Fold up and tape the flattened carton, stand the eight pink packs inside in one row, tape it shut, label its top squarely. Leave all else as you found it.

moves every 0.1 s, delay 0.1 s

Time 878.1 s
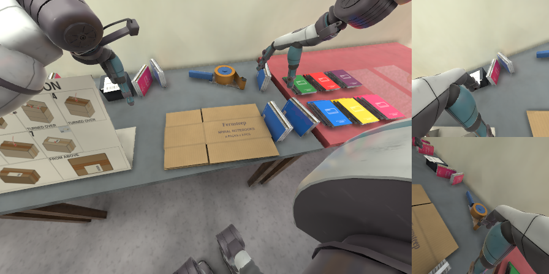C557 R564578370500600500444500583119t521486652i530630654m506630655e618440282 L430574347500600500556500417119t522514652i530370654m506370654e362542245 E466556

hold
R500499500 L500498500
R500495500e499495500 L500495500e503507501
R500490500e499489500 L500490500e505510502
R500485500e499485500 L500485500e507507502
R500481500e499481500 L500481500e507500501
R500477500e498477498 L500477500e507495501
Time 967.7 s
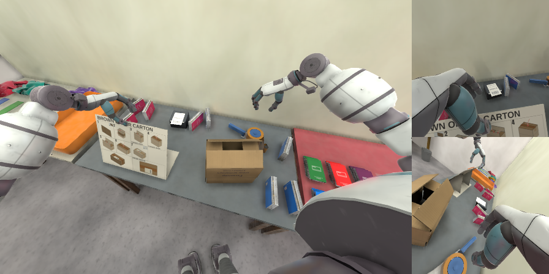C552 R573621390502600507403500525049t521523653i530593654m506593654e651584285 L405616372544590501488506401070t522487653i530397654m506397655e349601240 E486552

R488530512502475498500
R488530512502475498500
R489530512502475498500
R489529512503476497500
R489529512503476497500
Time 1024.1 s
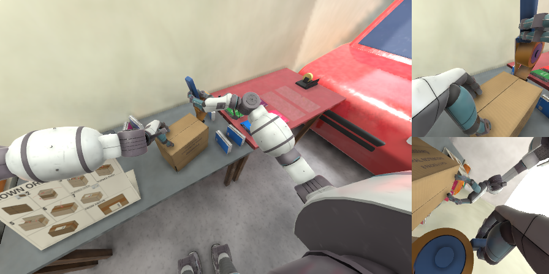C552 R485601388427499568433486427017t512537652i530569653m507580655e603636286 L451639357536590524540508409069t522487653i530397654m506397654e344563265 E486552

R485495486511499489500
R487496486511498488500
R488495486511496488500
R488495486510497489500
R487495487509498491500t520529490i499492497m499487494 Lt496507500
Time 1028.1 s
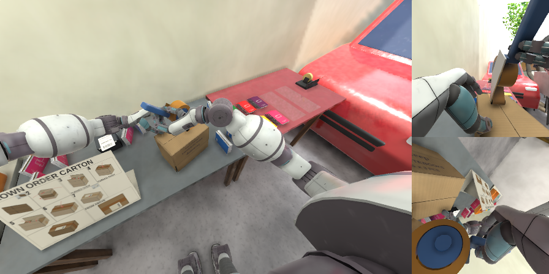C552 R452600355425502566441541431017t518538653i530572653m505579655e600631297 L443636377577563498457550424067t526485653i530397654m506397655e348563271 E486552

R474504474499499500500e475517491 Lt490505499
R474503474e472518489 Lt490506499
R474503474e472518489 Lt489506499
R474503474497500502500
R475502475 Lt489506500
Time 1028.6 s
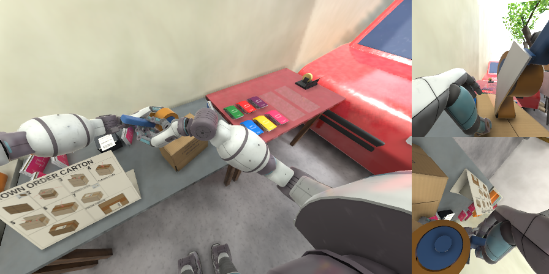C552 R439601341424502565442543431017t517538653i530572653m505579655e587639294 L443636377578563498458549424068t524486653i530397654m506397655e348563272 E486552

R475502476
R477502478m500486493e475514486 Lt489507500
R482502483e479512487 Lt488507499
R488501489501500499500 L505499503t488508499
R495502496507500493500 L511488507500500500500
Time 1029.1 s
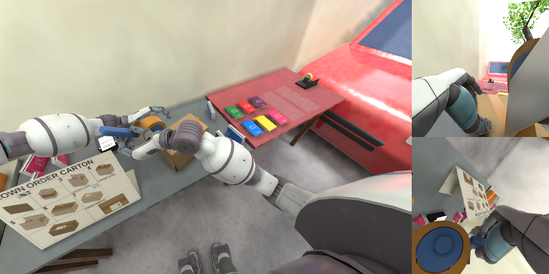C552 R427601329425502566441542431017t517538653i530572653m505579655e573646290 L443636378578563498458549424068t523486654i530397654m506397655e348563272 E486552

R498501500511499488500 L524485513498501499500
R499501501512499487500 L540494518493503498500t499501499
R499503500512500488500m501489496e490492516 L549506519490504498500t507496500
R499502499512500488500 L548509517490504499500t509495501
R499501499512500488500 L535510513493503499500
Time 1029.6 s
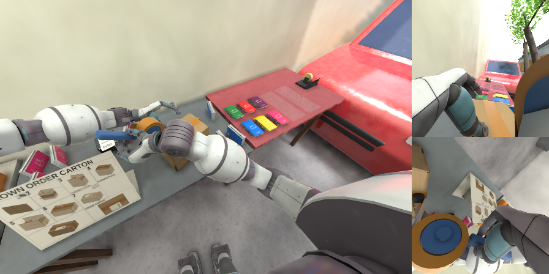C552 R426602327425504566452566442017t522538653i530574654m505576654e568642297 L458632383578561489455543422074t515492653i530397654m506397655e356560283 E486552

R498499498511500489500i499487496 L518511508
R497501497510500489500 L506514504t501499500
R496501496509500490500 L501512502500499500500
R493500494507500493500t507526490i500484494m501493496e484498505 L501510501
R490501491e483503498
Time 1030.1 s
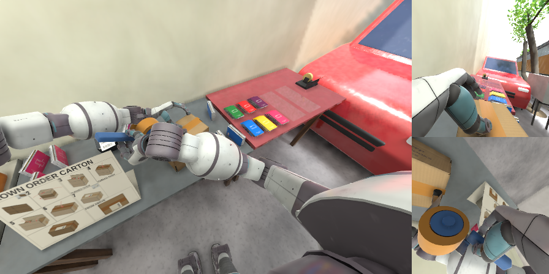C552 R425602326426505567468585458015t529540653i529577655m505574653e562636307 L468637387579559483454538420070t525487654i530397654m506397655e365563292 E486552

R488503488t504525491m501495497e484506495 Lt493501500
R488504487499500501500 Lt491501500
R489506489497500502500t502525491i499482494 Lt490501499
R490506491496501504500t496523492i500479493m500498499 Lt488502499
R493508495496501505500t488519493i501478494m500500501 Lt487502499
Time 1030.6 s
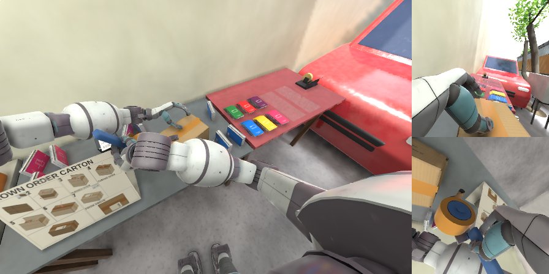C552 R419604320426506567469586459011t539544652i528582655m506569650e554638305 L468638387578559482453537420069t528486653i530397654m506397655e365563292 E486552

R497510499495501506500t487519493i501476492 Lt486502499
R500510503493502507500t486519493m500499500 Lt486502499
R501510504492502507500 Lt485502499
R501508503495501505500t487519493m501496498 Lt485502499
R500504502498500502500 Lt484502499
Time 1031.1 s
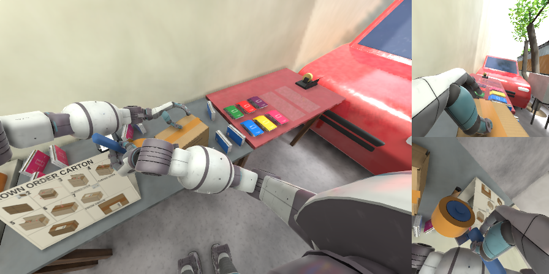C552 R417609320428505569458576451012t534544652i528582655m506571652e557644297 L468637387578559482454537419070t525487653i530397654m506397655e365562292 E486552

Rt486519492i501477493
Lt484502499
Rt485520492 Lt484502499
Lt483502499
Rt486522492i501481494
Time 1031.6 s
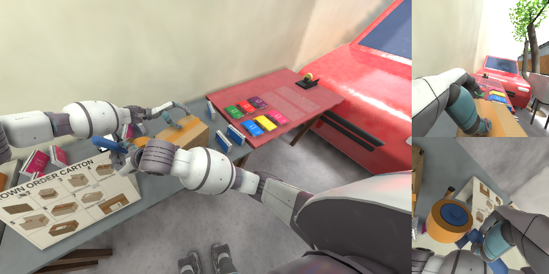C552 R417610320428505569457574449014t530541653i528579655m506572652e558644296 L468637387578559482454536419069t524487653i530397654m506397655e365562293 E486552

R501500503 Lt483502498
Lt483502498
Rt487522491m500493497 Lt482502498
hold
Rt487522491i500482494 Lt482503498
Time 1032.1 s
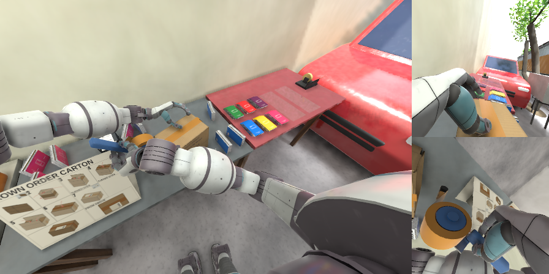C552 R417610320428505569457574449015t527540653i530578655m506573652e559644296 L468637387578559481454536419069t523487653i530397654m506397655e365562293 E486552

R501500502502500499500
R503498504505497494500
R504495505508494488500t486522491e497484526
R505493507510492486500e494479532 Lt482503497
R504494506511493485500e493477533
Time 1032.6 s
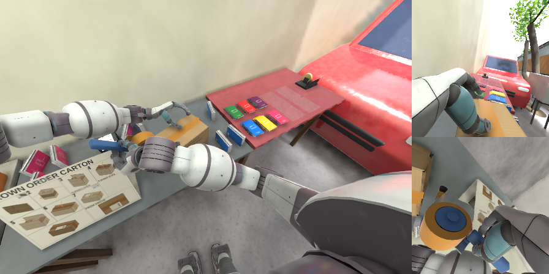C552 R418609321425506566465580452015t526540653i530578655m506574652e558641301 L468637388578559481454536419069t522487653i530397654m506397655e365562293 E486552

R503496505513496484500i500483494m501491496e487477531
R501495504515499483500e479478528
R501497503516500482500e475479526 Lt483503498
R501497503516500483500
R501500504511501488500 Lt483504498
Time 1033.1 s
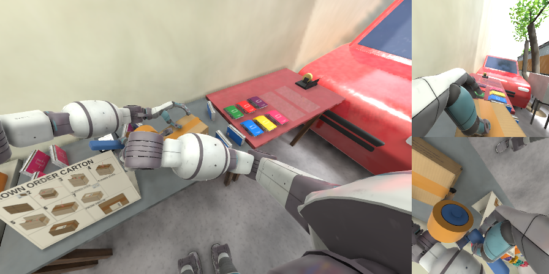C552 R419607322423512563492595471014t530541652i529581655m506571651e552630315 L468637388578559481454536419069t521486653i530397654m506397655e365562293 E486552

R501503504504501495500
R500505502493500507500t481520492m500497499 Lt484505498
R500505501486500515500
R501506501490500510500
R501506502500499500500i501478493m501493497 Lt484505499
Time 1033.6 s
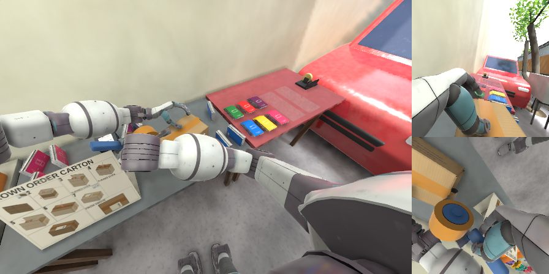C552 R419608322424512563489594468014t529542652i529581655m506572652e553631314 L468637388578559482454536419069t521486653i530397654m506397655e365562293 E486552

R500505503510499490500 Lt484505499
R501507504515500484500e484487515
R501510504512500487500i500480494e489492509
R502514504e499499502
R503516503e505502499 Lt485506498
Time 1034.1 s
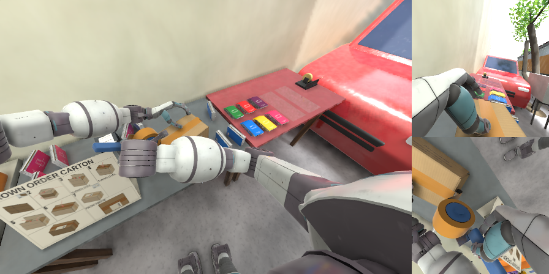C552 R419612322425514564499598478014t532541653i528582656m507570651e551629316 L468637388578559482454536419069t521486653i530397654m506397655e366562293 E486552

R502517503t482521491i502478493m500497498 Lt485507498
R501517503
R501516503501500499500 Lt486507498
R502510503496500504500
R502502503490500510500 Lt486507498
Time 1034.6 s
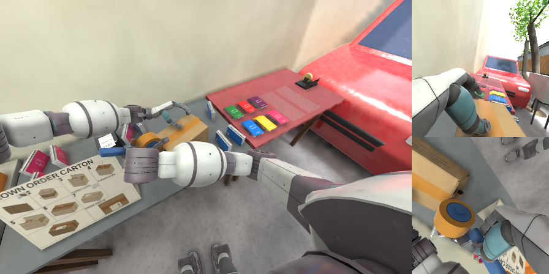C552 R419620322425514564500598478014t532542652i528582656m506570651e554631314 L468637388578559482454536419069t521487653i530397654m506397655e365562293 E486552

R502498503488500513500 Lt486507498
R501496501487500514500
R496492496489499512500 Lt487507498
R491486491491499510500e498510488
R485482486492500508500t487521492m501491497e486510489
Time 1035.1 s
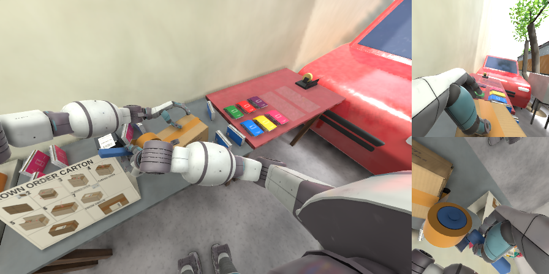C552 R419619322422511562479588458015t525541652i530580655m506574652e562636307 L468637388578560482454536419070t521488653i530397654m506397655e365562293 E486552

R485482485493500507500e482508492 Lt487506499
R490487491e488504497 Lt487506499
R497495498i500483494e496501500
Re500499501 Lt487507499
hold
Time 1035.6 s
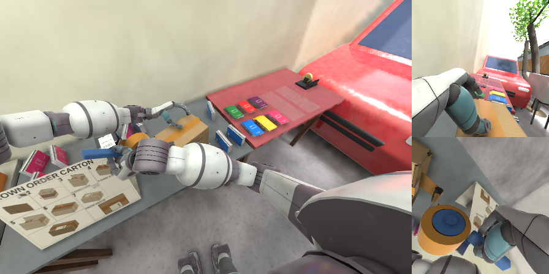C552 R414612316421509561470581450016t523540653i530578655m507574652e557639304 L468637388578559482454536419069t522487653i530397654m506397655e365562293 E486552

R500499501t490524491m500490496 L500506499
R498490499500500501500 L496490498
R497481498499500501500 L489474495504499500500
R497481497499499501500 L472469489506499500500t493506499
R498488497 L458476480506498500500t507497501
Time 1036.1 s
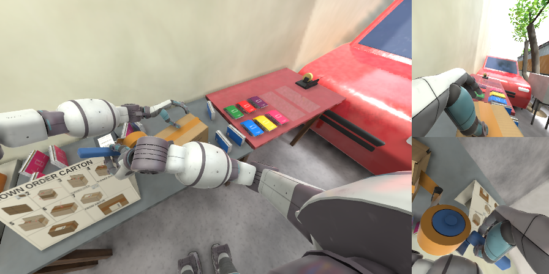C552 R413608315421508561469580449016t523540653i531577655m506574652e554638304 L466632386578560483454537419075t511492652i530397654m506397655e362559289 E486552

R500494497499499501500t490525490i499483494m501489495 L451486475506498500500t511495501
R500493498 L451486476506498500500t510494501
R500493499500499501500 L451486478505498500500
R500493499500499500500 L452487478505499501500
R500493498499499500500 L451487477505499501500
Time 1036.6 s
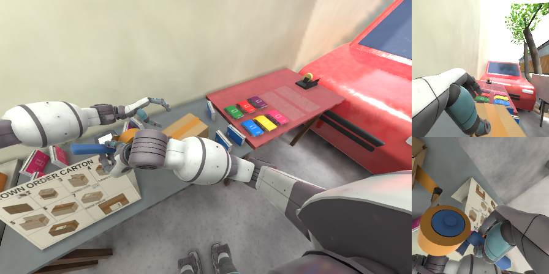C552 R413603314420507559468578447016t522540653i530577655m507574652e553637306 L442622376578562493457546422071t521488653i530397654m506397655e346553270 E486552

R500493497499499501500 L454487479504499500500
R500496498 L471493486502499500500
L490498495
hold
hold
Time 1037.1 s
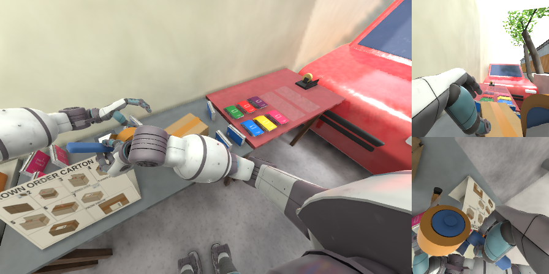C552 R413600314419507558468577445016t523540653i530577655m507574652e553636308 L424617369578563499458550424070t521488653i530397654m506397655e339550256 E486552

hold
L500501499
R499500498 L500501498
R499500497 L501501498
hold
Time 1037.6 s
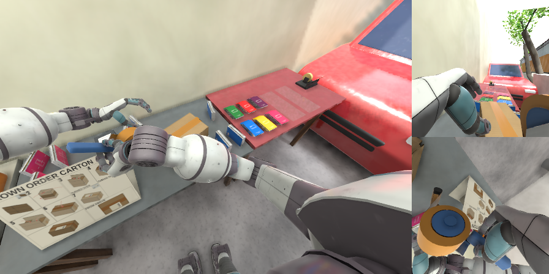C552 R412600313419507558468577445016t523540653i530577655m507574652e552636307 L424617369577563499458550424070t521488653i530397654m506397655e338550255 E486552

hold
hold
hold
L500478500e497486497
R500498500 L500457500e495475493
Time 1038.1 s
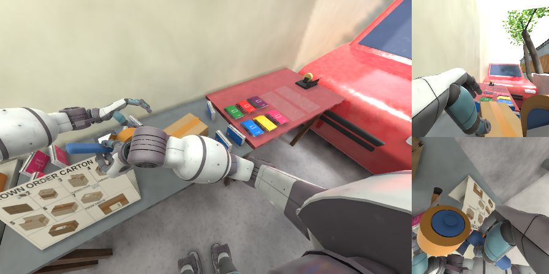C552 R412600313419507558468577445016t523540653i530577655m507574652e552637307 L425617368578563498458550424070t521488653i530397654m506397655e338550255 E486552

R501485500 L500451500501500500500e495474491
R501470499 L501463499
R500457499e474483518 L501479499
R499449500e468478522
R499446500e465473525 L499508501
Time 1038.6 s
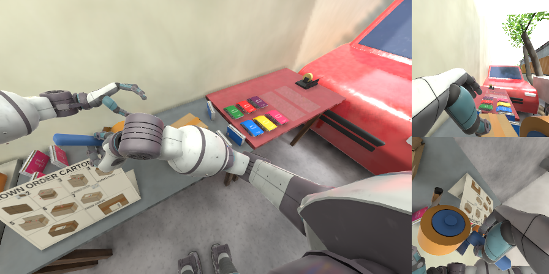C552 R412587313419507558468577445016t522540653i530577655m507574652e546633312 L425597368577563499458550425070t521487654i530397654m506397655e336540252 E486552

R499450500e467473525 L499518500
R499467500t490524491m500488495 L500513500
R500487500
hold
hold
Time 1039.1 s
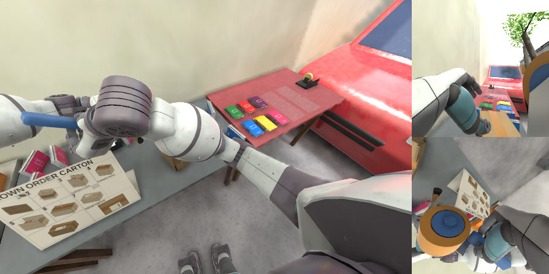C552 R412570313419508558468577445016t522539653i530577655m506574652e533622320 L425602368578563499458550425070t521487654i530397654m506397655e337542252 E486552

hold
hold
R499500501
R500499501 L500500501
hold
